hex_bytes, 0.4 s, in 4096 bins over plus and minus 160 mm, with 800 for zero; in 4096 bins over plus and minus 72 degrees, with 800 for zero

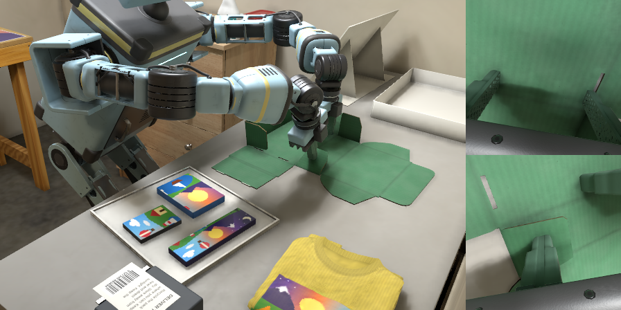R 224 558 1001, 26 92 30, 59 -40 71, 0. L 274 576 1139, 0 100 0, 63 0 78, 100. Base. Camera 591, 1 49 87, 100 -3 0

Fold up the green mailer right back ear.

8008078748397FC7FDFD380080080080080080017F800800800
